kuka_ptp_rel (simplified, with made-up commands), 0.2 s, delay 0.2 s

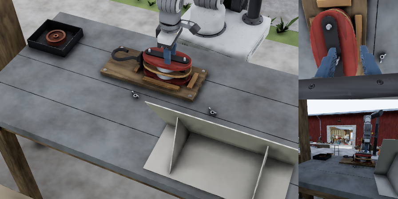R joints -8 6 117 0 57 -91, 466 58 961, 0 0 -100, 99 16 0, 40. Torso joints 387. Base. Camera 1413 615 1932, -56 -39 -73, -53 84 -4

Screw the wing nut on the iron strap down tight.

PTP_REL {A1 2.60, A2 0.01, A3 0.14, A4 0.02, A5 -0.09, A6 -2.61}
GRIP(39.8)
